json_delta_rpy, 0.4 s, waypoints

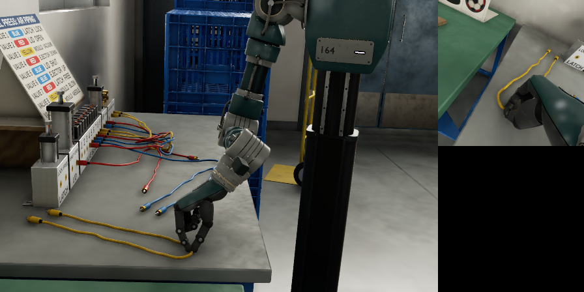R 509 -207 13, 26 8 -96, 30 -95 0, 0, tips 17 42 123, 17 52 124, 6 45 63, -10 43 56, -22 42 51. Base. Camera 1370 104 492, -92 -28 -28, -31 95 5

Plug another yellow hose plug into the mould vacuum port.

{"arm": {"position": {"x": -19.5, "y": 42.9, "z": -2.6}, "rotation": {"roll": 0.1, "pitch": 0.4, "yaw": 0.1}, "thumb": {"thumb_x": -0.4, "thumb_y": 8.1, "thumb_z": -3.1}, "index": {"index_x": 1.5, "index_y": -9.7, "index_z": -4.0}, "ring": {"ring_x": -0.1, "ring_y": 0.2, "ring_z": -0.1}, "little": {"little_x": 0.5, "little_y": -0.3, "little_z": 0.2}}}
